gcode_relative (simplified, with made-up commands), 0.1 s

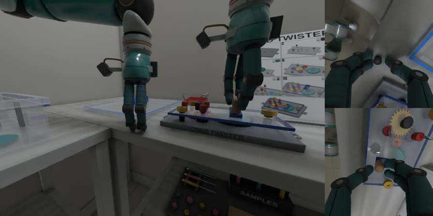R 445 17 73, 9 -3 -100, 97 21 8, 20, tips 0 -19 146, 12 18 146, -12 18 147. L 374 213 17, -1 0 -100, 89 46 -1, 22, tips 0 20 145, 12 -19 147, -12 -19 147. Base. Head 28 12. Camera 169 44 104, 86 46 -21, 47 -88 0

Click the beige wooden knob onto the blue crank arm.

T1 G91 G1 X4.9 Y1.6 Z3.8
T2 G91 G1 X0.0 Y0.0 Z0.0 A0.0 B0.0 C0.0 S23.3
